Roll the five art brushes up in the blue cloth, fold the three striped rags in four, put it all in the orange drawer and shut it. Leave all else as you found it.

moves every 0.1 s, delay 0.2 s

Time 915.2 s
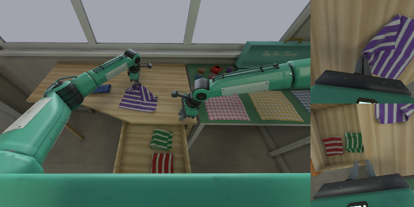C553 R534644339476597500500500600023e626548316 L469647411501599510492510401003e414589329 E500552

L499470487497500500500e493486503
L499472486
L500473486498501500500
L500475486498500501500
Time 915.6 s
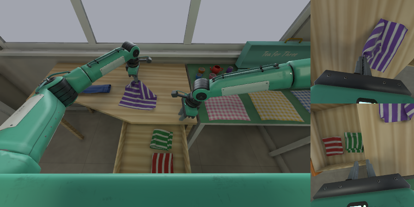C553 R534644339476597500500500600023e626547316 L469634405501600507492507401003e410583329 E500552

L499476485498500501500
L499476483498500500500
L499475481
L500474479498500500500
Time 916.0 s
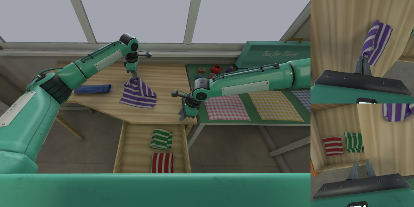C553 R534644339476597500500500600023e626547316 L469625400500600504492504400003e406580329 E500552

L500474478
L500475479498500500500
L500477479
L500478480498500500500
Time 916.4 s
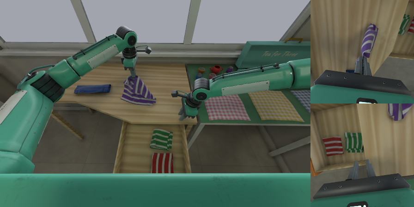C552 R534644339476597500500500600023e626547316 L469614391500600502492502400003e402577328 E500552

L499480481e493486500
L499482484e491479500
L499485486499500500500e493482500
L500490490e495490499
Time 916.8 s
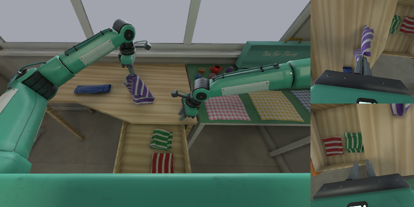C552 R534644339476597500500500600023e626548316 L469606384500600501492501400003e398572328 E500552

L500494493e498493500
Le500494501
hold
hold
